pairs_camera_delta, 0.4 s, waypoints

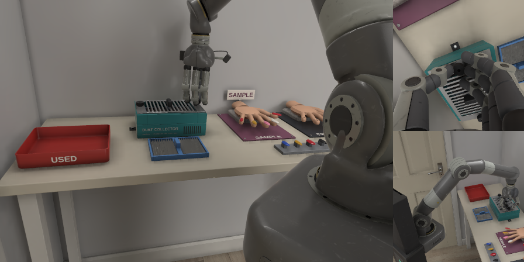R 2 -117 930, -5 93 37, -18 36 -92, 20, tips 0 -22 175, 30 13 176, 0 22 179, -30 13 176. Base. Camera 347, 6 -93 -37

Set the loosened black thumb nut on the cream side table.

position x=+0 y=-3 z=-2 rotation rx=+0.5 ry=-14.9 rz=-5.6 grip=-14 thumb thumb_x=+0 thumb_y=+8 thumb_z=-3 index index_x=+0 index_y=+0 index_z=+0 middle middle_x=+0 middle_y=-10 middle_z=-3 ring ring_x=+0 ring_y=+0 ring_z=+0 | base forward=+0 left=+0 turn_left=+0.0
